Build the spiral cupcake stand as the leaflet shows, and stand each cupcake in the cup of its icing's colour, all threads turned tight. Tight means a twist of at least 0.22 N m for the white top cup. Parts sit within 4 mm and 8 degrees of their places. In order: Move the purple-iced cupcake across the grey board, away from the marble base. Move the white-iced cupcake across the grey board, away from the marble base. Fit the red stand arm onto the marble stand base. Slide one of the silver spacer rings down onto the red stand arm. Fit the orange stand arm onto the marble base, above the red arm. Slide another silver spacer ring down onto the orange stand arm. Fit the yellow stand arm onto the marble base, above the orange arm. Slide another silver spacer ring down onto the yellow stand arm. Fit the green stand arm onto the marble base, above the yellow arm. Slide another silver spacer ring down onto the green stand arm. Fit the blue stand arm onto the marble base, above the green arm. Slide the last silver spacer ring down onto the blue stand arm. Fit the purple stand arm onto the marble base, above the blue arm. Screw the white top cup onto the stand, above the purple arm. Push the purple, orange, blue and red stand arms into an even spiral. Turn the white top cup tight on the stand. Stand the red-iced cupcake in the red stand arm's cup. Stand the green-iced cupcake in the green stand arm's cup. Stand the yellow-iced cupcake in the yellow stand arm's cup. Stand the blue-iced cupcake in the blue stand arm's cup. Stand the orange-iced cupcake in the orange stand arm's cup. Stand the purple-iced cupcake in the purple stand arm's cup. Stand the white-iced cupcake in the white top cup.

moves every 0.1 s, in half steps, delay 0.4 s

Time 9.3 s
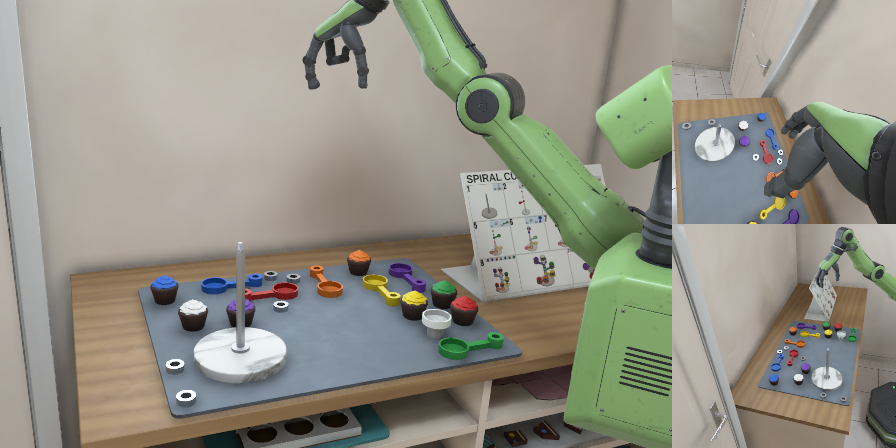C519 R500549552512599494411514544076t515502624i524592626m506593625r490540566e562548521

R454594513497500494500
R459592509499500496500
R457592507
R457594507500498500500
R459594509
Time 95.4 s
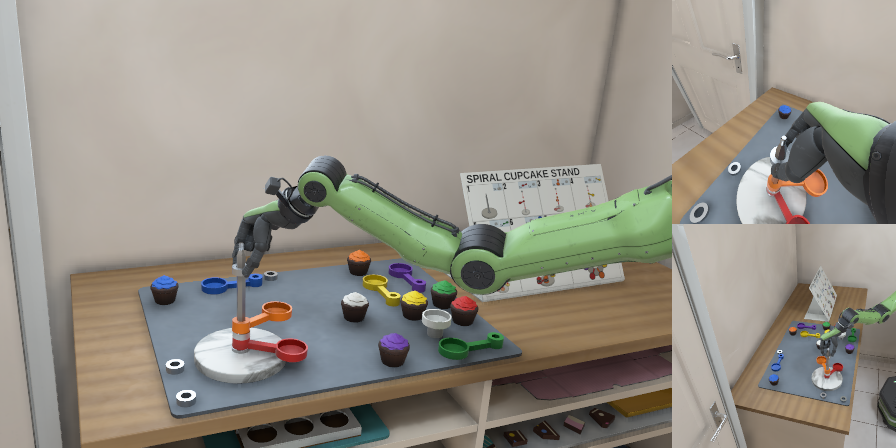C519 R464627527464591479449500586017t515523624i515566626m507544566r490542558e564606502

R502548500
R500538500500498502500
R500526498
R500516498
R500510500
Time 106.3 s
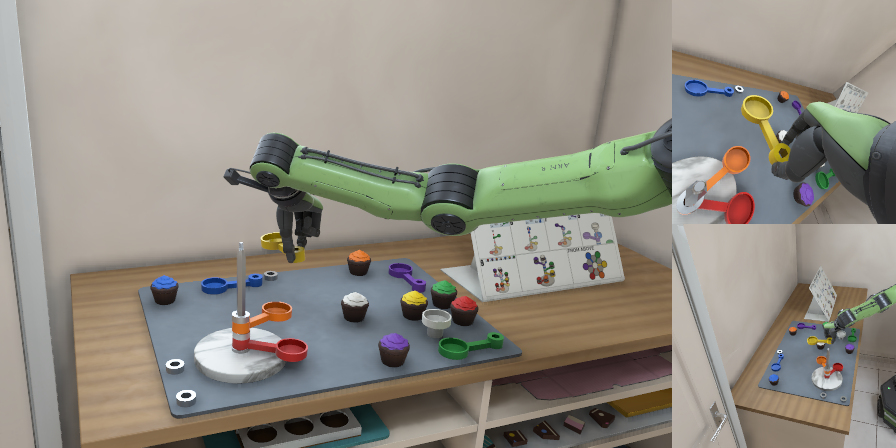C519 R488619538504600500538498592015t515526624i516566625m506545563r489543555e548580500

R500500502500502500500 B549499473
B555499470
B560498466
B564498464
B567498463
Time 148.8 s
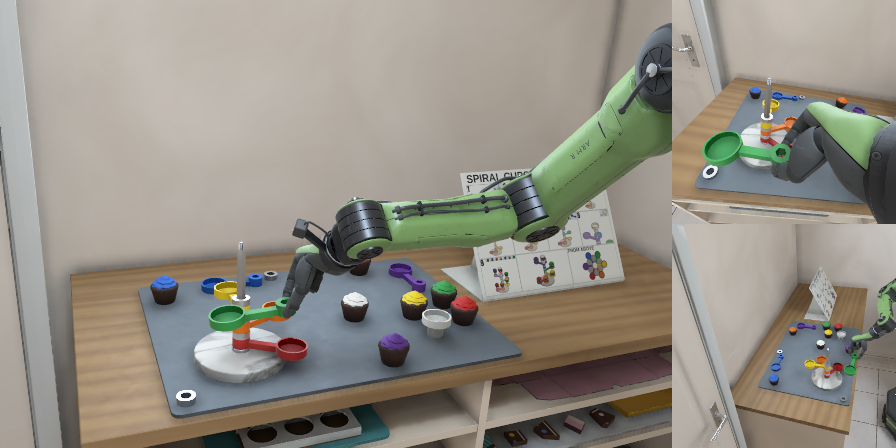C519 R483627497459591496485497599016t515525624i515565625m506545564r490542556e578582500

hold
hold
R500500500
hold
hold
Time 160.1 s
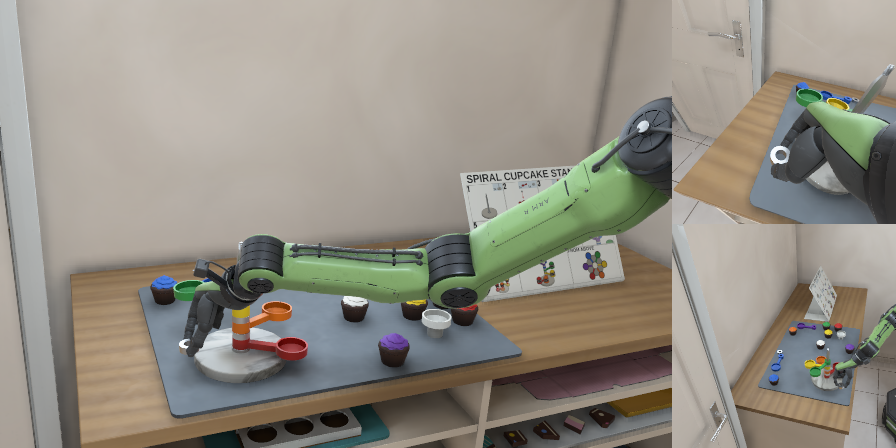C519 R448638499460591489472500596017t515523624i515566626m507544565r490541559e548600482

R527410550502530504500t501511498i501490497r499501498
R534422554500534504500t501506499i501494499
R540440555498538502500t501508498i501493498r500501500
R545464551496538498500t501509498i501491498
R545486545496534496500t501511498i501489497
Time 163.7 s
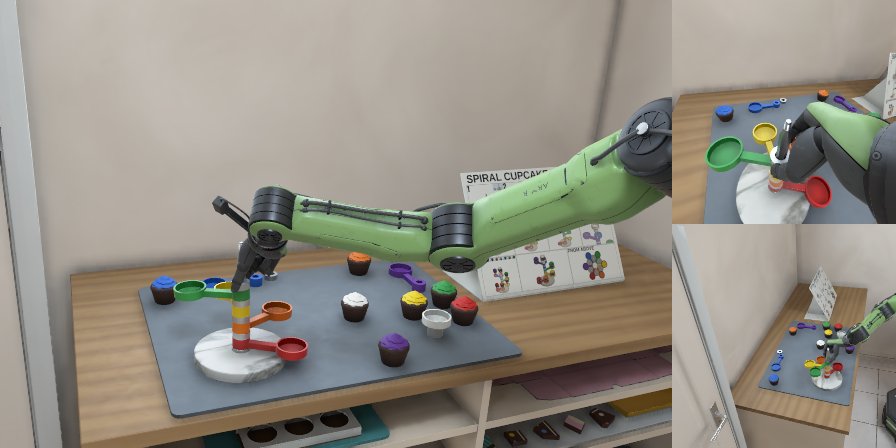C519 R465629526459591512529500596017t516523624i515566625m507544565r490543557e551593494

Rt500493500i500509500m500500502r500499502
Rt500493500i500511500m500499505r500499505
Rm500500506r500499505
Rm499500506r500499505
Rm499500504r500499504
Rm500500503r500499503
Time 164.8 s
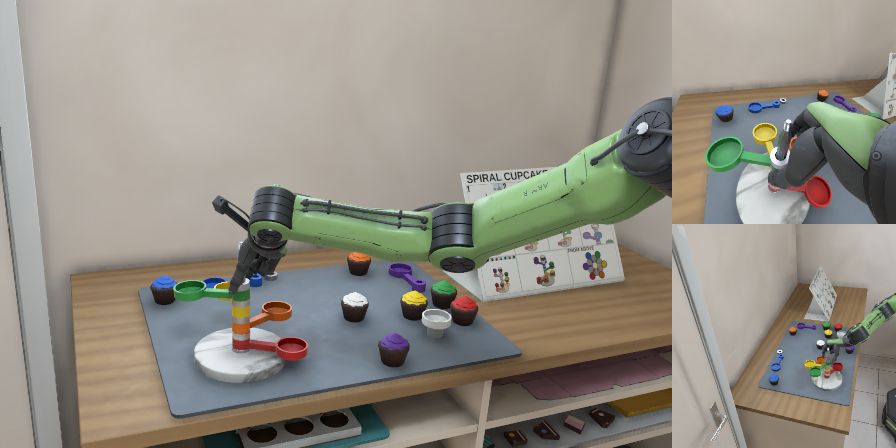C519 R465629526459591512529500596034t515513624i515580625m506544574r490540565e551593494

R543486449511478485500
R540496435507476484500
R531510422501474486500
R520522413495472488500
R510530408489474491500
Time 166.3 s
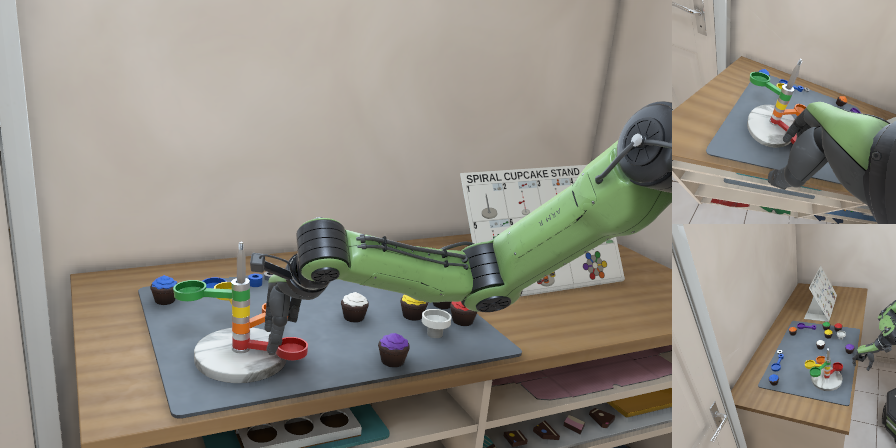C519 R481634487478598498483498599034t515513624i515580625m506543574r490540566e563607489

B513500481
B519500471
B525499463
R498502500 B531499454
B537498447
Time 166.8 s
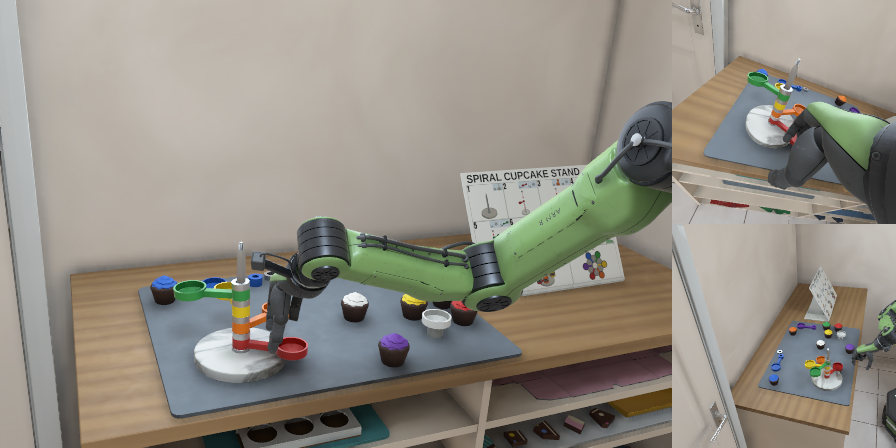C519 R481634490478597498486498599034t515513624i515580625m506543574r490540566e563607490

B541498440
R498502502 B545497433
B548497428
B551496425
B553496422
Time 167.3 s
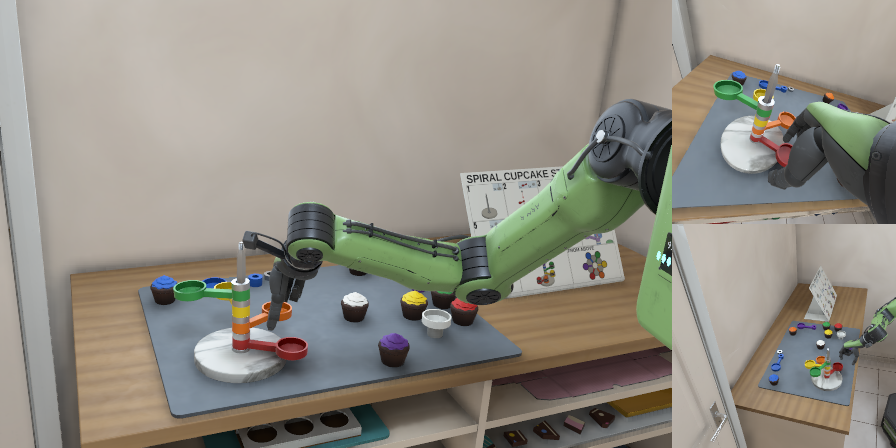C519 R481634515478597503507498600034t515513624i515580625m506543574r490540566e561607497

B554496421
B554496421
B553496421
B552496423
B549496427
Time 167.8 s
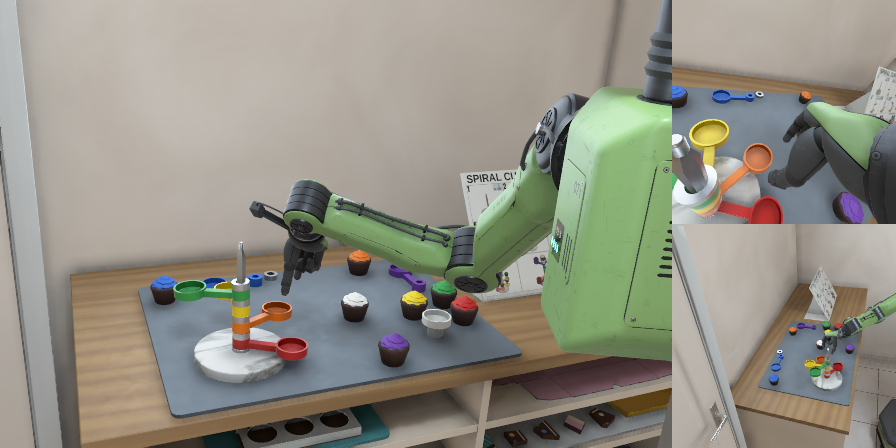C519 R488634546480598509533498594034t515513624i515580625m506543574r490540566e561607508

B546496432
B543497437
B539497445
R501498499 B533498452
B527498460
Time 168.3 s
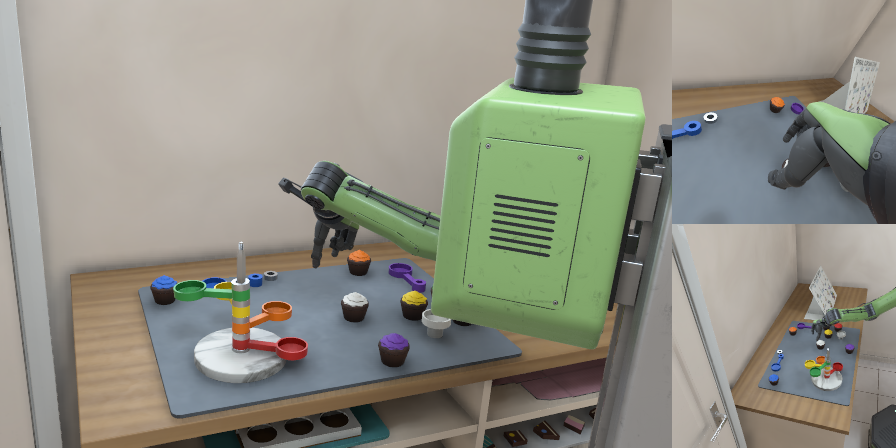C519 R506634576483598514559498581034t515513624i515580625m506543574r490540566e565607519

B522499469
B516499478
R498498499 B509499487
hold
hold
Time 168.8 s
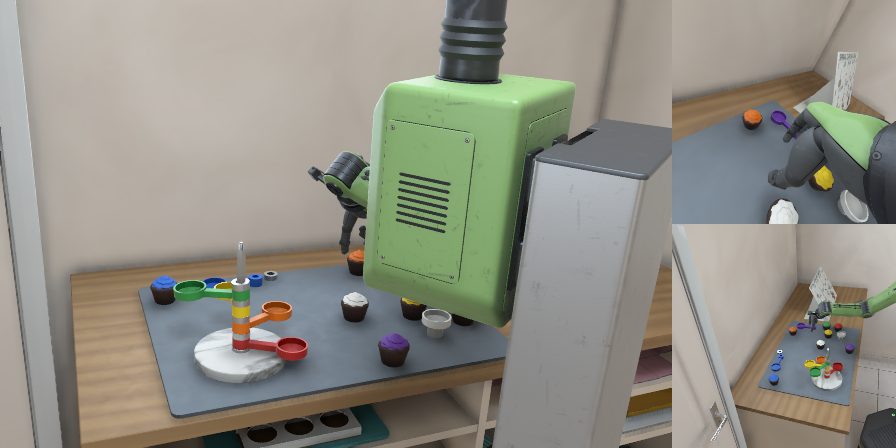C519 R520634592486598517573498569034t515513624i515580625m506543574r490540566e568607525

R502498497500500500500
hold
hold
hold
hold
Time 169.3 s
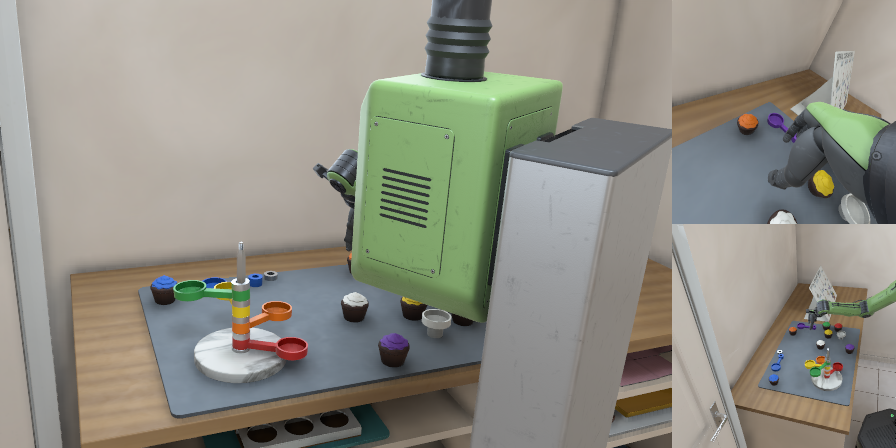C519 R521634593486598517573499568034t515513624i515580625m506543574r490540566e568607526

R481506506499492504500 B500500500
R456516515500484507500
R435526523499476512500
R421532528499470512500
R414536528500468513500
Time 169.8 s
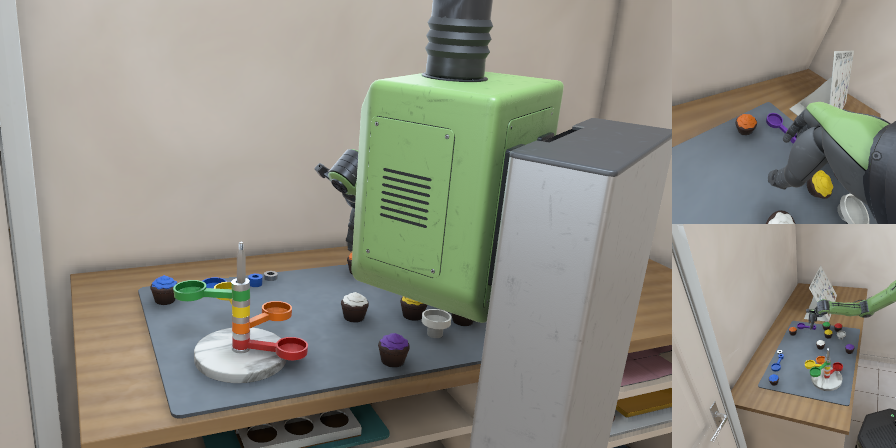C519 R519635594484597516571500571034t515513624i515580625m506543574r490540566e567607525

R412536527502468511500
R411536525503468512500
R409536524504468511500
R410536523506468509500
R409536521508468509500
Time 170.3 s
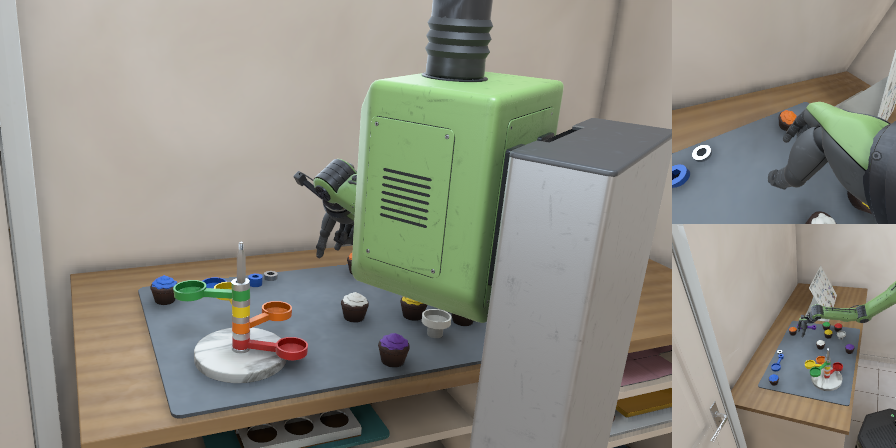C519 R499643600471595510551506586034t515513624i515580625m506543574r490540566e554610524

R410536517510470510500
R415532513510472507500
R432524511509476504500
R451516505509482504500
R474510501
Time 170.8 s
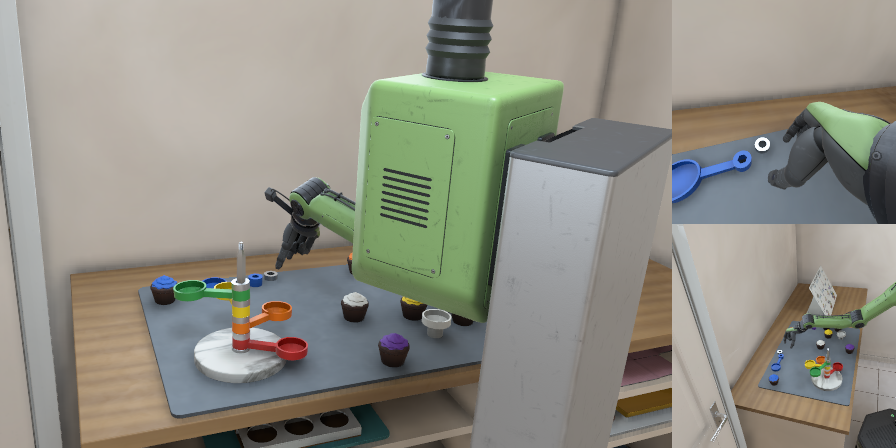C519 R474653606461592505523505597034t515513624i515580625m506543574r490540566e537608523

hold
hold
R500500500500500500500
hold
hold
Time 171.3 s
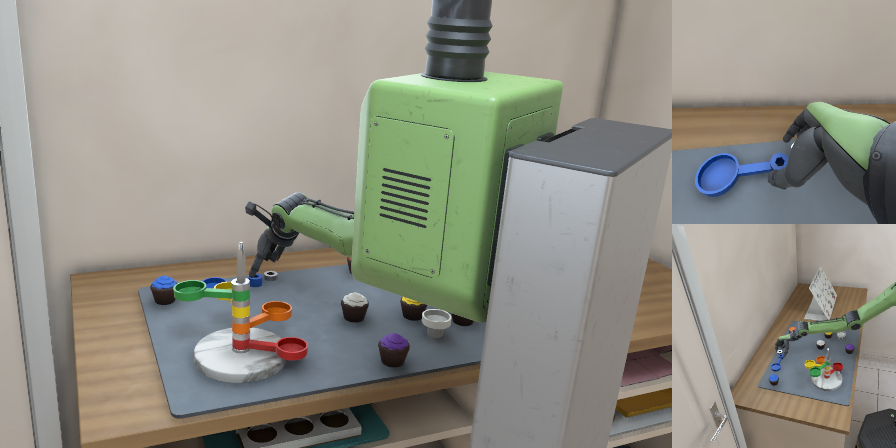C519 R462657607458591504510500600034t515513624i515580625m506543574r490540566e528605524

hold
R503516500t499505500i500495500
R503532500500498500500
R500534500500496500500t500505500i500495500
R497526500t500504500i500495500
R500514500t500504500i500495500
R500506500t500504500i500495500
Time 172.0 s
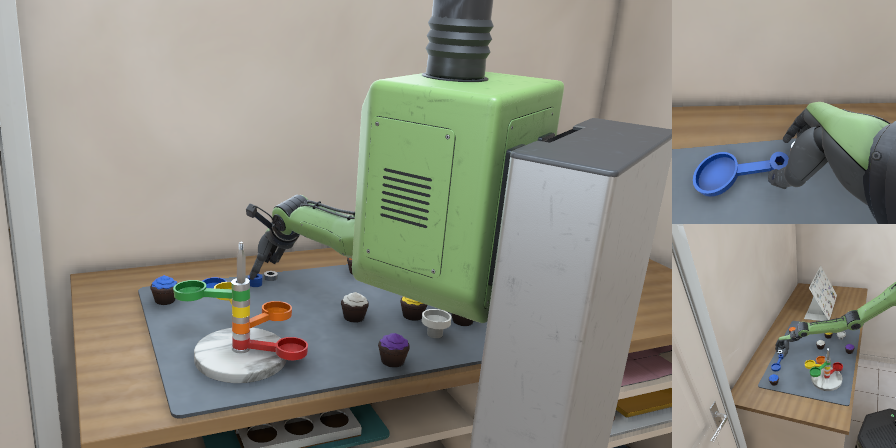C519 R463662607458591504509500600028t515517625i515576625m506543574r490540566e527604524

Rt500504500i500495500
R500500500t500505500i500495500
Rt500505500i500495500
Rt500505500i500495500
Rt501505499i501494499
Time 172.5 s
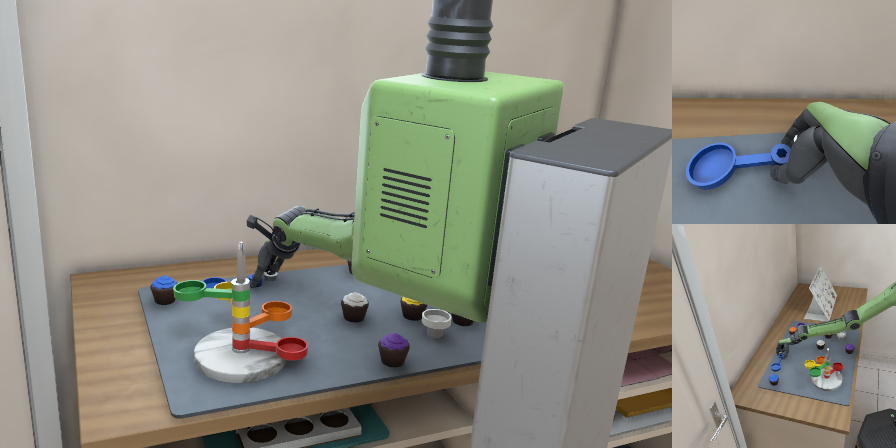C519 R462665607458591503508500600019t515523625i515570625m506543574r490540566e525603525

Rt501513497i502487496m500500497r500500498
Rt502520494i503480493r500500497
R500490500t502522493i503479493m500500497e500490500
R500472500t502523493i503479493m500500497r500500497e500472500
R500458500m500500497r500500497e500460500
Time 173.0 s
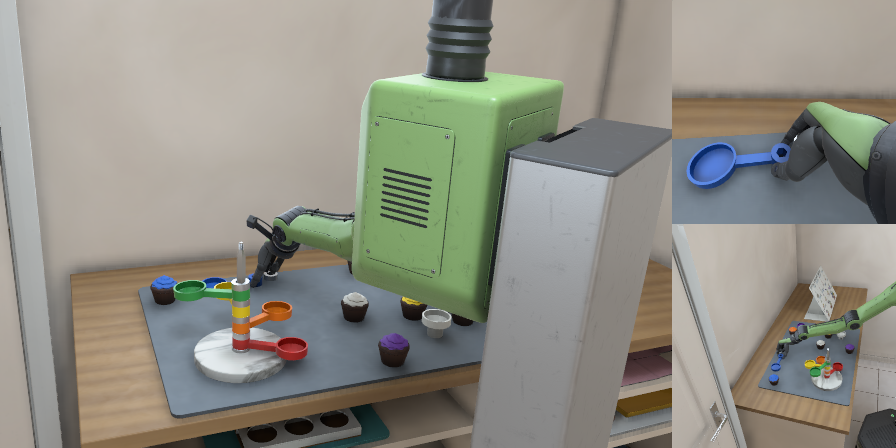C519 R462665607458591503508500600016t515525625i516567626m506543574r490540565e526603524

R501454498m500500497e501458498
R501462498m500500497r500500497e500458500
R500478500e497472500
Rm500500497r500501497
hold
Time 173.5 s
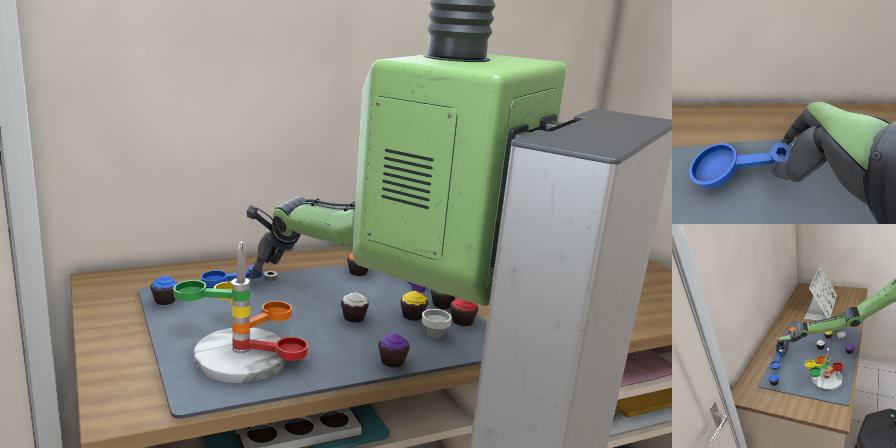C519 R462657607458591503508500600014t515526624i516566625m506544569r490540561e526596524

Rm500500497r500501498
hold
hold
R496490485500496497500m500501499r500501499
R491478468499494494500
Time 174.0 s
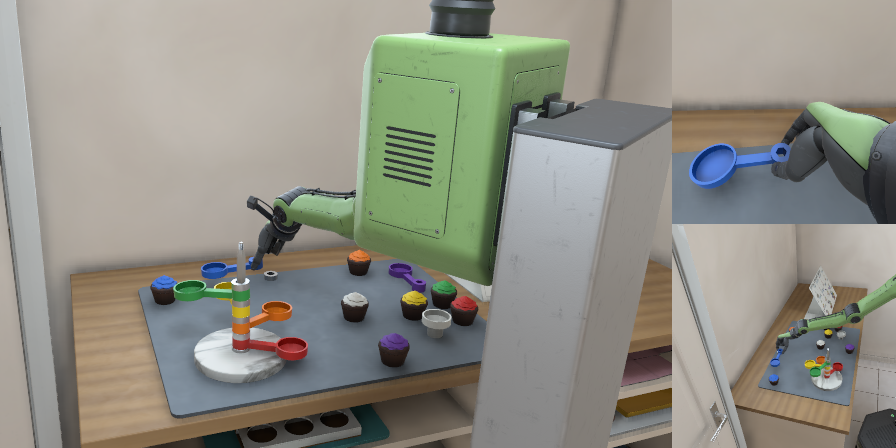C519 R462654607458591503508500600014t515526624i516566625m506544564r490542557e525592525

R482462451499490494500
R476446439501488496500
R475432431501488498500
R474426428501488498500
R475422426503486500500
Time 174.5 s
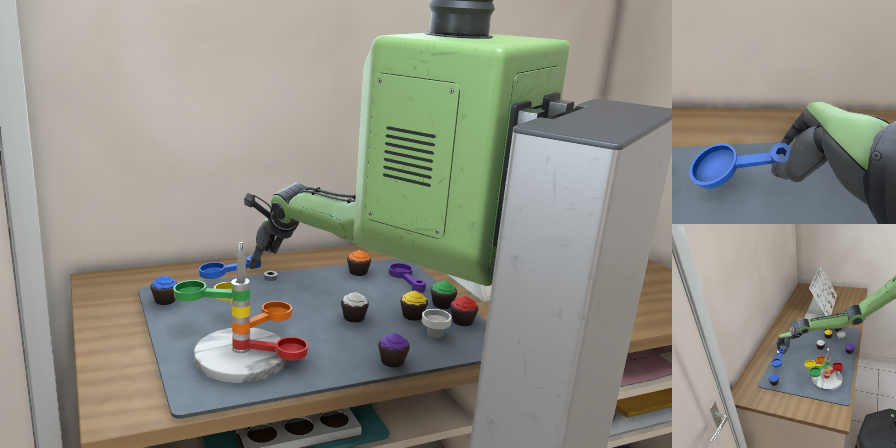C519 R461650601461592501504500600015t515526624i516566625m506545563r490543556e529597521

R478422426503486502500
R481422423502486504500
R485422421502486504500
R491426418504486505500
R497430415504484505500
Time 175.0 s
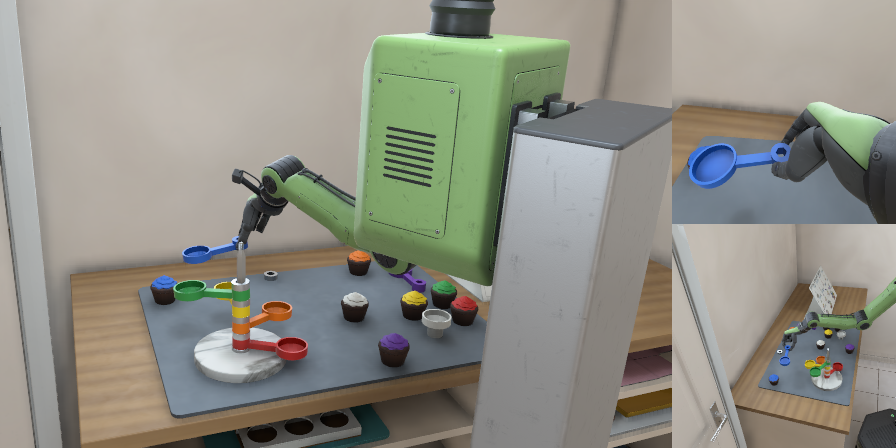C519 R455630582461592499492498600015t515526624i516566625m506545563r490543556e533604513

R503436410502484504500
R508442406500484503500
R513456402499482502500
R520466400497482500500
R526482399497482498500
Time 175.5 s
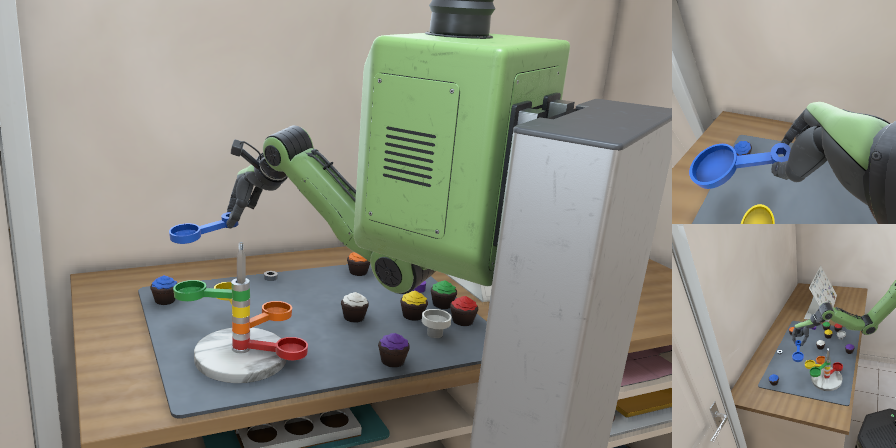C519 R455610560458591497479494598015t515526624i516566625m506545563r490543556e533609504

R531496403495480496500
R526504419494484495500
R518508443494488495500
R507506470
hold
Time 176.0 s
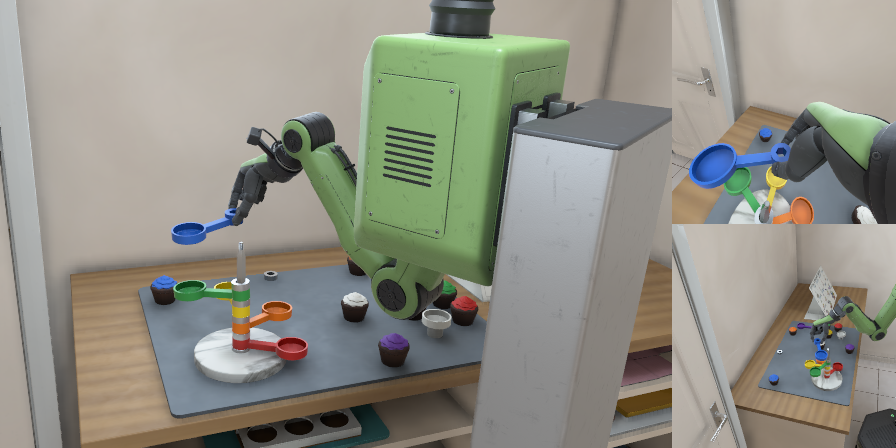C519 R462603534460591489463495593015t515526624i516566625m506545563r490543556e534614490

R498500499
R498500499498500499500
hold
hold
hold
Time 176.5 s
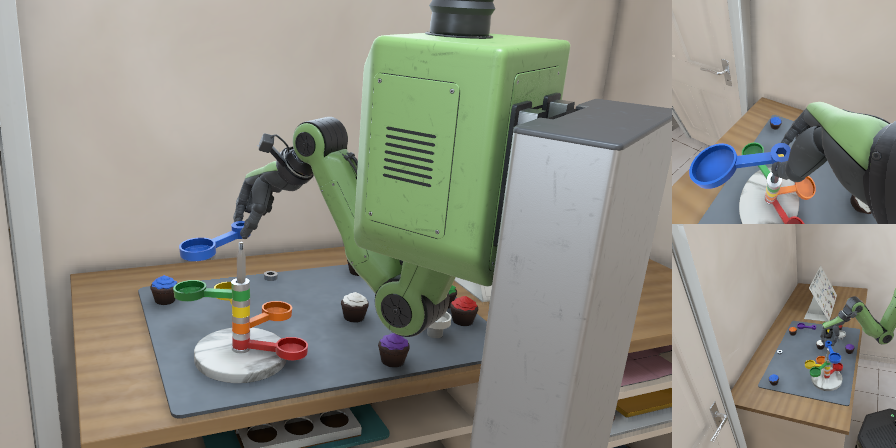C519 R464604526462591484458499591015t515526624i516566625m506545563r490543556e534616485

R501502498
R501504498t503522493r500501500
R500506497
R500508497
hold
hold
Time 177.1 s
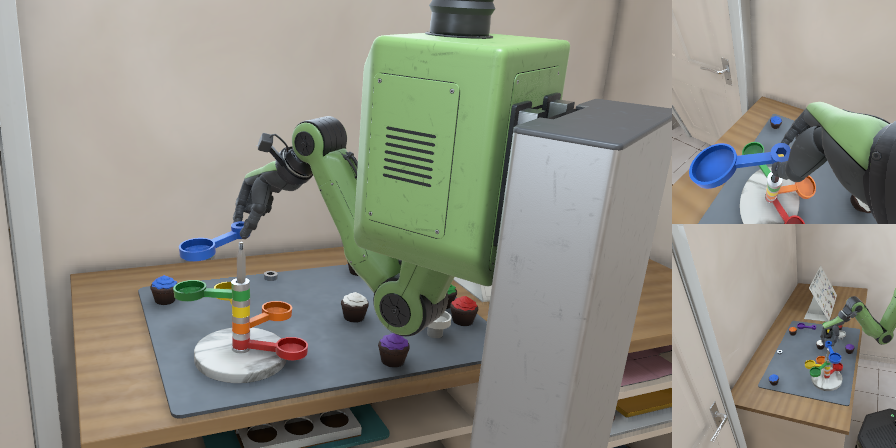C519 R465605526463591484458499591015t515526624i516566625m506545563r490543556e534616484

hold
R500504500
R500516500e500516500
R500532500e499534502
R500544500e501544498
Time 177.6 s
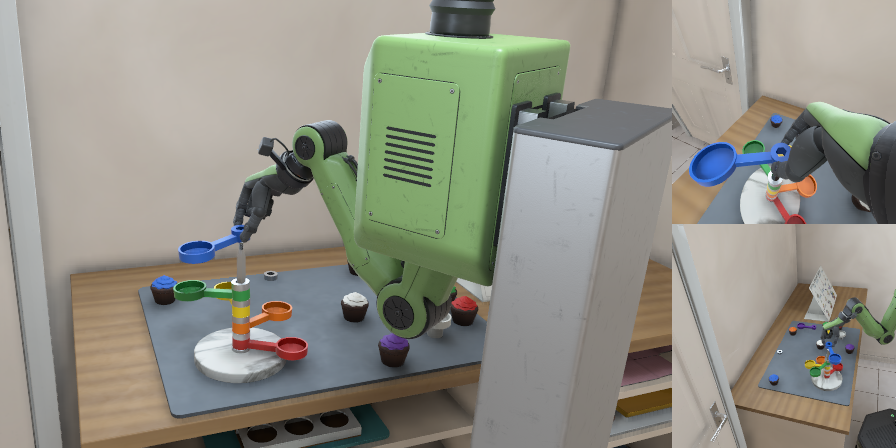C519 R465606526463591484458499591015t516526624i516566625m506545563r490543556e535616484

R500552500e506544495
R498550499e506544495
R498542499e501542498
R500538497e498540499
R498536499e497540500
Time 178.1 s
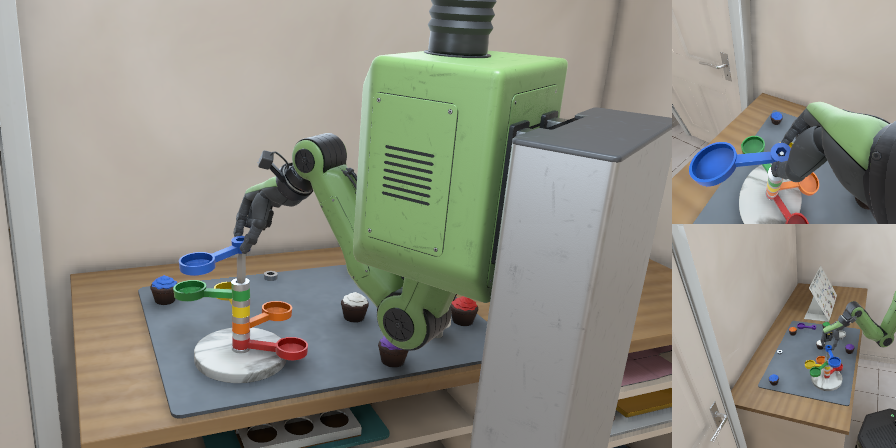C519 R465614526463591484458499591015t516526624i516566625m506545563r490543556e536624483

R498526499e491538506
R498510499e491522506
hold
hold
hold
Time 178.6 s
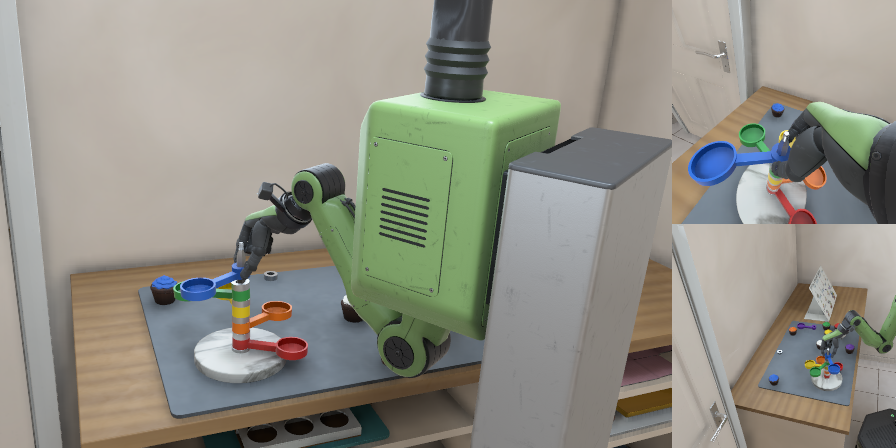C519 R465625526463591484458499591014t516526624i516567625m506545563r490543556e536635483

hold
Rt502515496i502485496
Rt500504499i500495499
Rt500499500i500501500
Rt500498500i500502500
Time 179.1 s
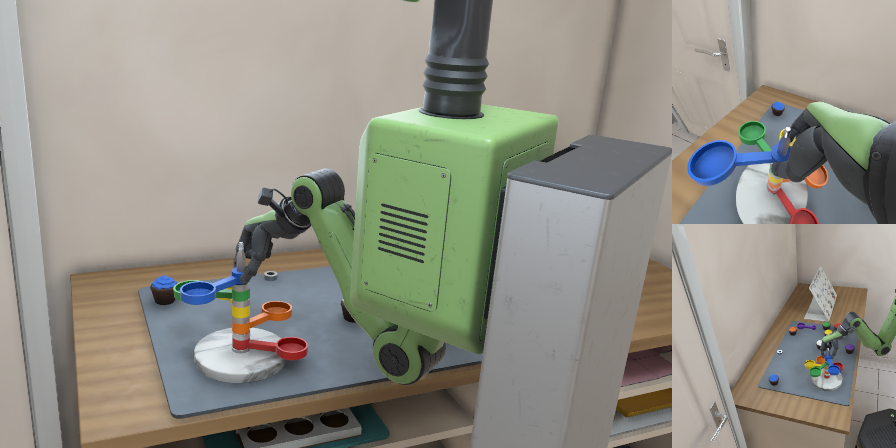C519 R464625526463591484458499591015t515526624i516567625m506545563r490543556e535636484

Rt501497500i501503500
Rt501496500i501504500m500500501
Rt500489500i500511500m500499505r500498504
Rm500500506r500499505
Ri499507500m500500506r500499505
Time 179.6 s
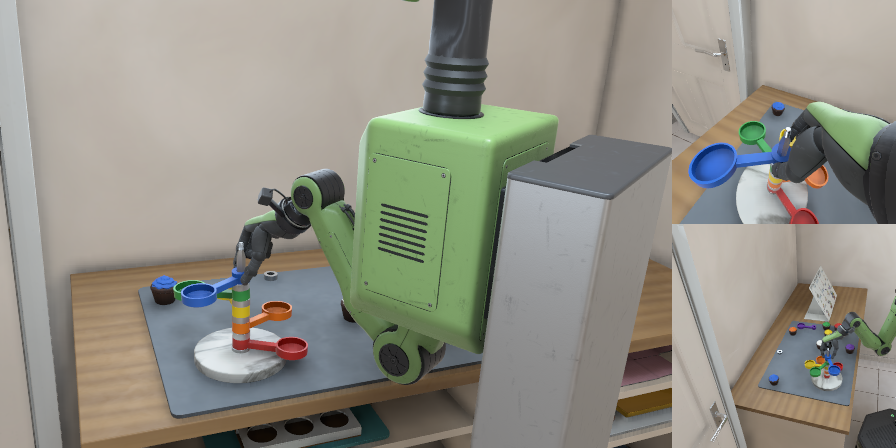C519 R464625526463591484458499591018t515524624i516569626m506545563r490543556e535636484

Rm500500506r500499506
Rm500499505
Rr500498504
R505502504501500498500m500500502r500499502
R520510513505504496500
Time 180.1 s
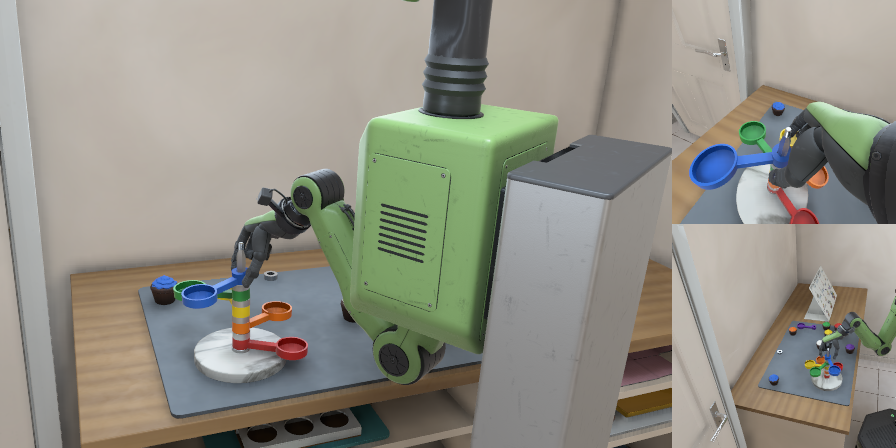C519 R464625526463591484458499591034t515513624i516580626m506544569r490542561e535636484

R534518528508506493500
R539524544508510489500
R534532561508512489500
R521538578507514490500
R509540592506516492500
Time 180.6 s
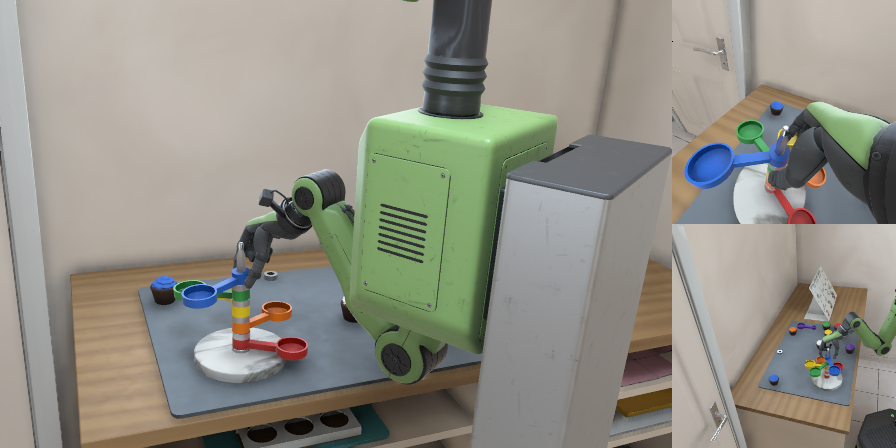C519 R467627528464592486460498592035t515513624i515580626m506544574r490540566e540636486

R500536600505518494500
R493534602502518497500
R487532603503518500500
R487532603502518501500
R489530604500520503500
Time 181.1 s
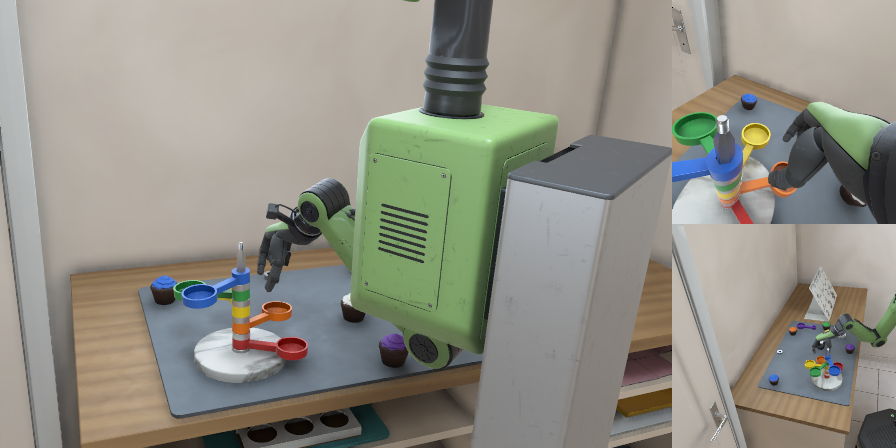C519 R473637548472596497472495596035t515513624i515580626m506544574r490540566e548633499

R489530604499520504500
R491528606498522506500
R493528605498522509500
R498528606498522509500
R503530602497522510500
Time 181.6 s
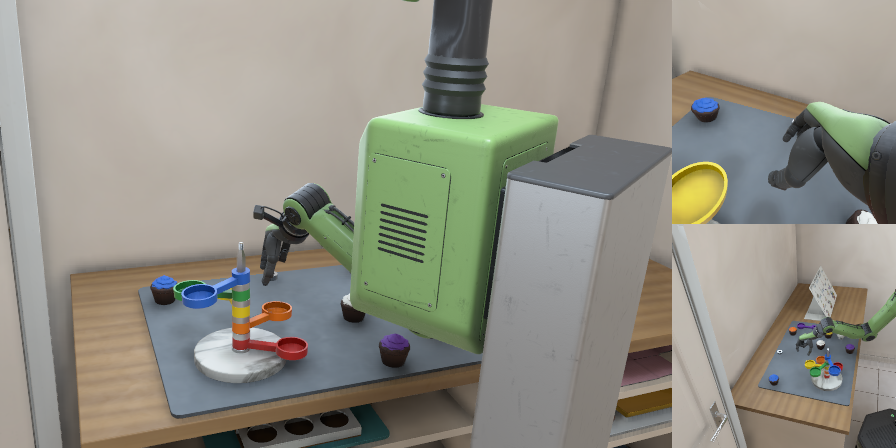C519 R470646576472596502489495599035t515513624i515580626m506544574r490540566e543627512

R506528595498522513500
R511528586499520514500
R513520565499516512500
R512514541498512509500
R507506520
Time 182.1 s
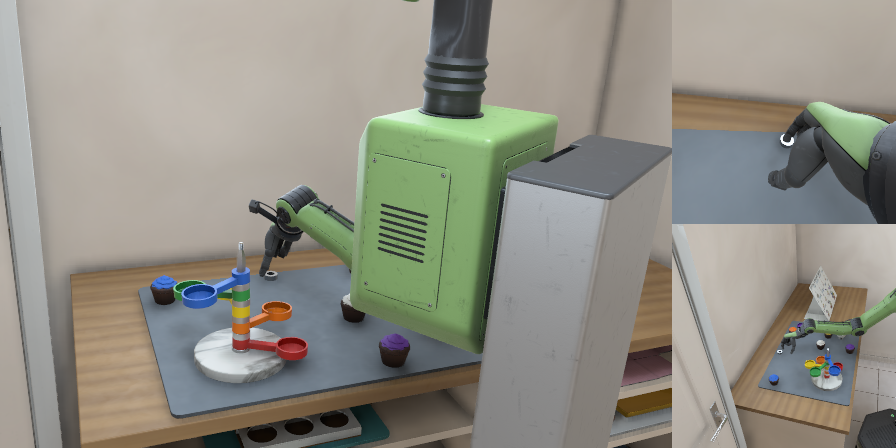C519 R468654604465594505510498600035t515513624i515580626m506544574r490540566e534616524

R502500507502502501500
R502498501
hold
hold
hold
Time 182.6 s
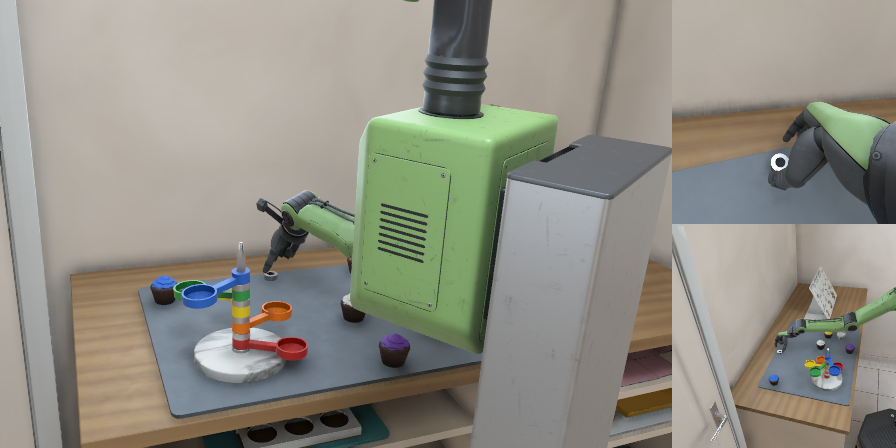C519 R470658617459591508521500598035t515513624i515580626m506544574r490540566e530610529

hold
R501516498500498500500t500505500i500495499
R501532498
R501534498500498500500t500505500i500495500
R498526499500498500500t500504500i500496500
R498516499t500504500i500496500
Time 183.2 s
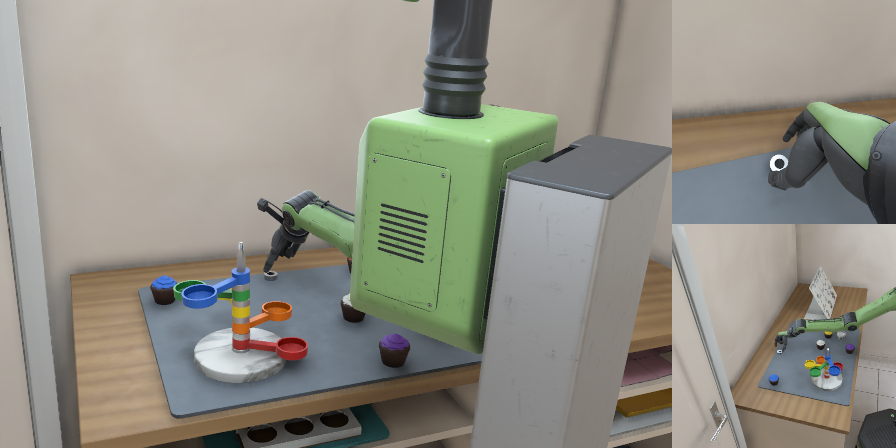C519 R470659617459591509520500598034t515513624i515580626m506544574r490540566e530610529

R500506500i500496500
R500504500t500504500i500496500
R500504500500500500500t500504500i500496500
Rt500505500i500496500
Rt500505500i499496500
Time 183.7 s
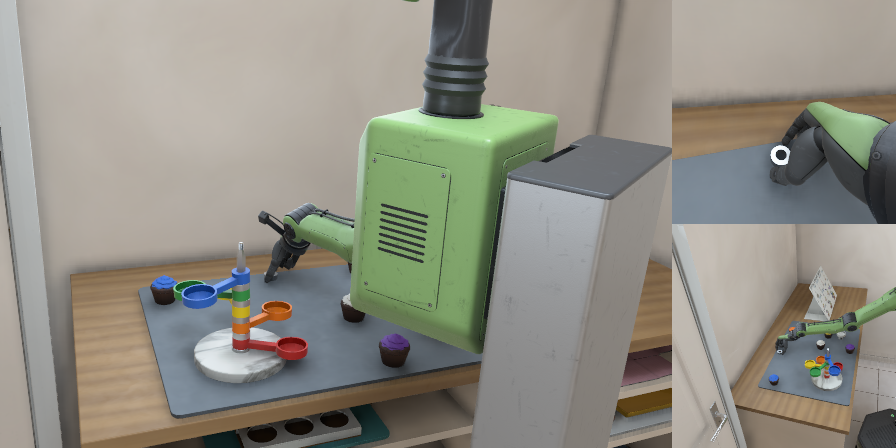C519 R470665616458591508519500598024t515519624i515572625m506544574r490540566e529610529

Rt500505500i499496500
Rt500506500i500496500
Rt500506500i500495500
Rt501504499i501498499
Rt501510498i501493498m500500499r500500499
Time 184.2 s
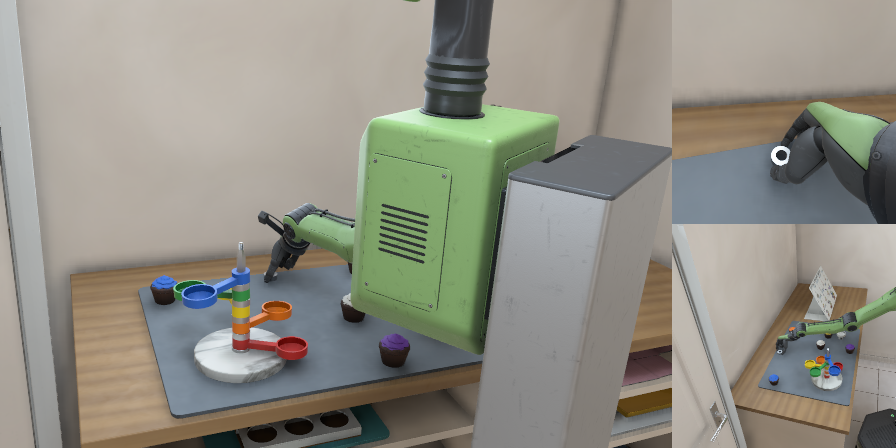C519 R470665616458591508519500598019t515521625i515567625m506544574r490540566e529609529

Rt502515496i502488496m500500497r500500497
Rt502517496i502487496
Rt501517496m500500497r500500497
Rt501516497m500500497r500500497
R504500501m500500497
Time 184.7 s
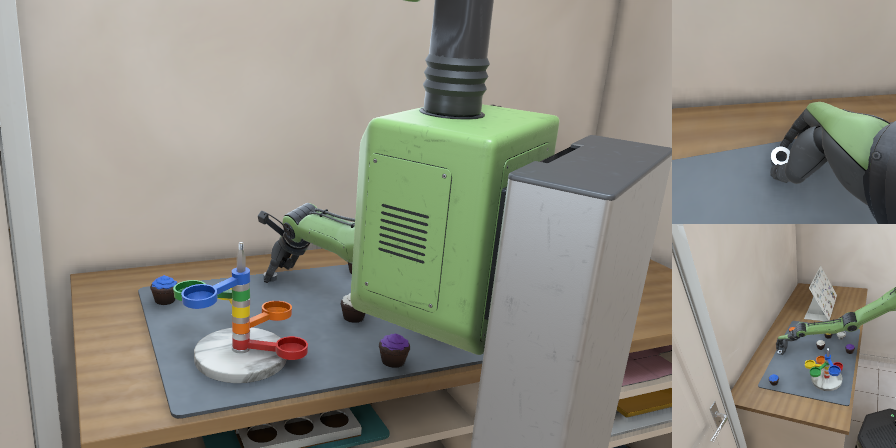C519 R470665616458591508519500598017t515522625i515565625m506544573r490540565e529609529

R499484494498500496500m500500497r500500497
R494462488496502495500t500513497i501489497m500500497r500501497
R488434476495502494500t500508498i500493498m500500497
R488416466493502492500t500506499i500494499m500500497r500501498
R487408460495500494500t501507499m500501498r500501499
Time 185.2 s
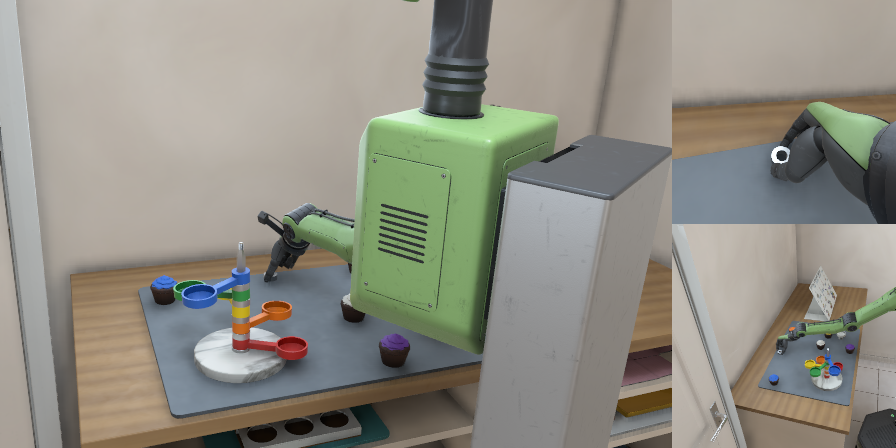C519 R470664616459591507519501598016t515524625i516565625m506544568r490540560e529610529

R488408459496500495500t501509498i501492498m500501498
R486408459497498498500t501510498i502490498r500501499
R483406460t501512497i502488497
R481408458502496501500t501513497i502487496m500500499r500501499
R483414460503494502500t501514497i502486496
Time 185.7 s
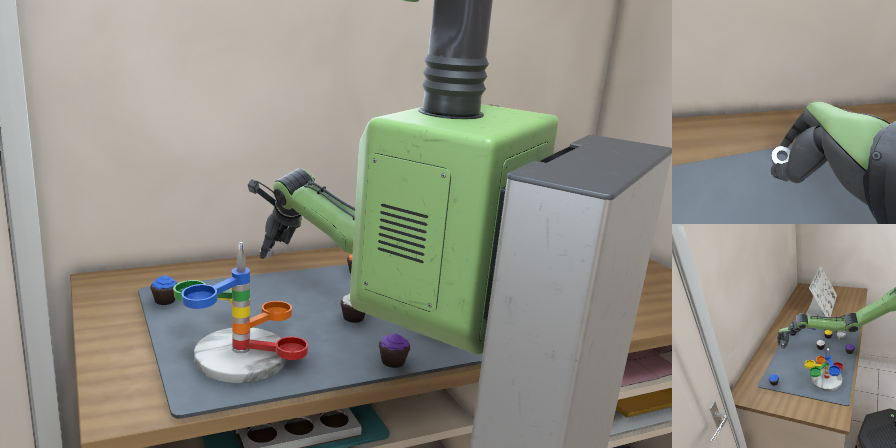C519 R468643607464593503520504598017t515524625i515566625m507545564r490542557e531612528

R487430468
R490450477499498502500
R492474487499498502500t501512498i501488497
Rt501507498i501493498
Rt500506499i500494499m500500501
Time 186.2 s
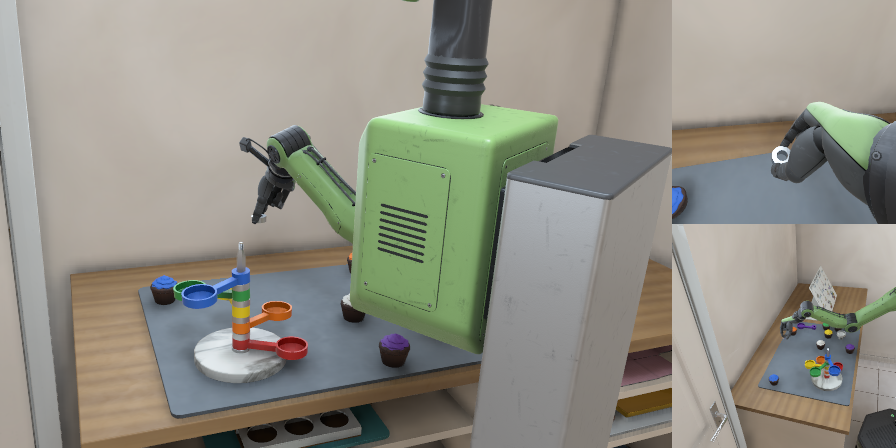C519 R464620597463593503517503599016t515524624i516565625m507545563r490543556e528610528

Rr500500501
Rm500500502 B499500501
Ri501493498r500499501 B492500508
B479500520
B464499534
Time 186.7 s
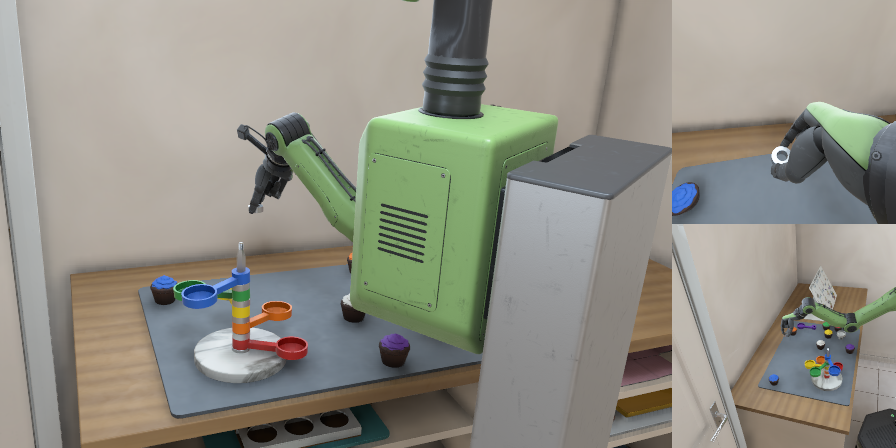C519 R463616595462593503516504599017t515524624i515566626m507545563r490543556e527609528

R506492492 B452498545
B444497551
R503496497 B442497552
B446498548
B454498541
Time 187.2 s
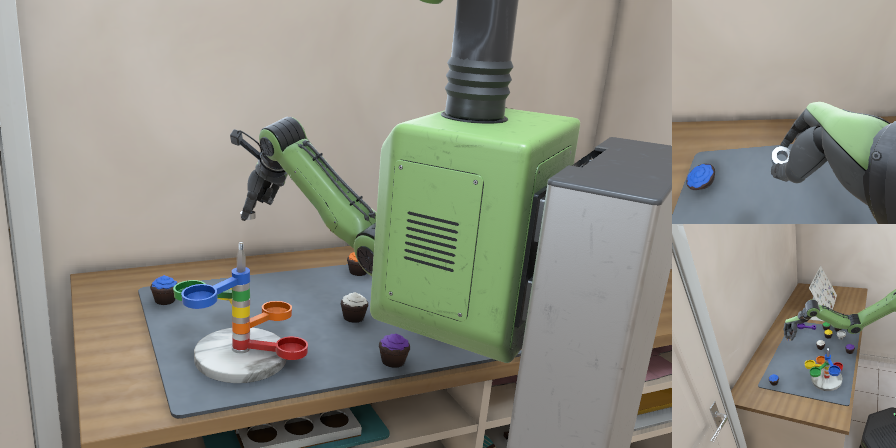C519 R459617579463593499507504600017t515523625i515566625m507545565r490542557e529609518

B465499533
B479499520
hold
R496506505
hold
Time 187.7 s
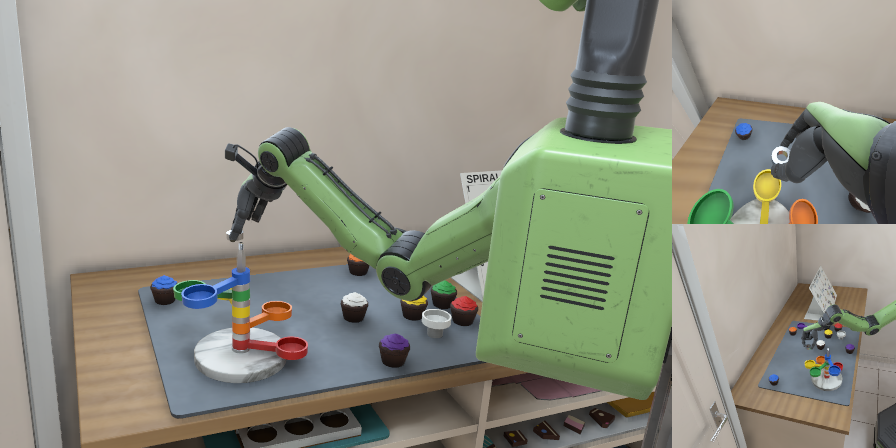C519 R457616548463593493489504599017t515523625i515566625m507545565r490542557e536609501

hold
R502496496
hold
hold
hold
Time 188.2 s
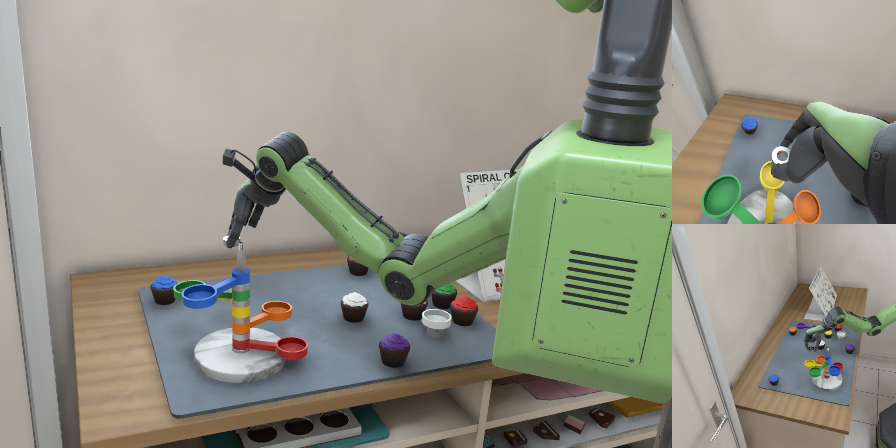C519 R457617547463593492489504599017t515523625i515566625m507545565r490542557e537609500

R502480486502498503500
R507456470504496505500
R512442453503496508500
R515442443503494508500
R518460441504492505500t501508498
